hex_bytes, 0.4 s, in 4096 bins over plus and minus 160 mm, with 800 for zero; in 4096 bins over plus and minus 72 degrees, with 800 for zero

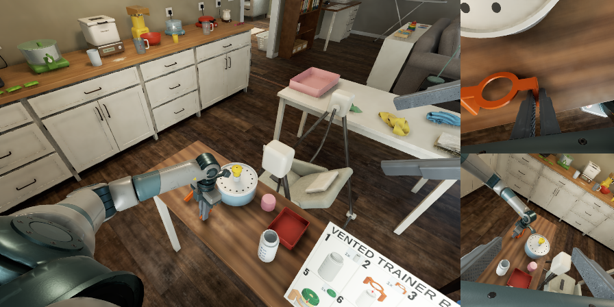R 267 212 281, -62 58 53, 45 -28 85, 128. L -107 782 486, -12 99 -10, 65 0 -76, 8. Base. Camera 807, 0 68 74, 100 0 0

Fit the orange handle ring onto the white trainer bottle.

8008008008008008000007E48017057FA831810FF1800800800
